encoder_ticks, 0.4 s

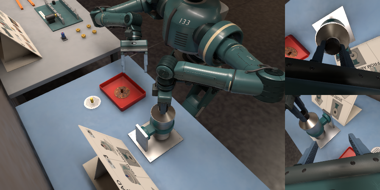R joints 73 26 -66 132 -123 74 40, 367 64 250, 38 66 -64, 87 -50 0, 80. L joints -49 117 57 125 -73 84 -161, 356 260 205, -1 0 -100, 61 79 0, 35. Torso joints 371. Base. Camera 722 687 928, -35 -55 -76, -85 53 0
2878,2344,1301,3548,647,2890,2507,80,1491,3382,2695,3475,1217,3002,214,35,371,0,0,2048

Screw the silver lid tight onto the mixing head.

2878,2345,1301,3547,647,2890,2507,80,1490,3382,2695,3476,1218,3002,209,48,371,0,0,2048
